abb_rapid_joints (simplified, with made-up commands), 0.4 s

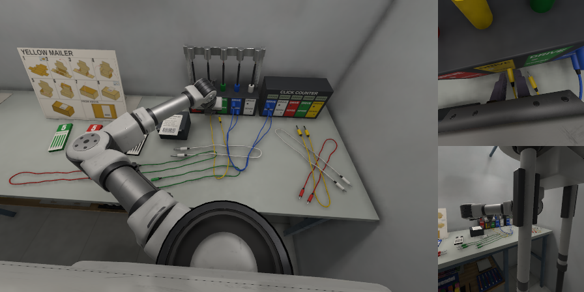R joints -62 86 94 105 116 65 132, 838 81 42, 51 -1 -86, 0 -100 2, 20. Torso joints 601. Base. Head 4 54. Camera 243 5 583, 59 4 -81, 6 -100 0
MoveAbsJ [-62.5,86.3,94.1,105.0,116.1,64.8,131.8], v10, fine, tool0;
g_MoveTo 19.7;
Set_torso [601.2];
Set_base [0.0,0.0,0.0];
Set_head [3.6,54.1];

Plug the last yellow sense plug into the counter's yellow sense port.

MoveAbsJ [-63.0,87.3,93.2,106.0,115.0,65.6,131.6], v30, fine, tool0;
g_MoveTo 18.7;
Set_base [0.2,0.0,0.0];
Set_head [3.4,54.0];
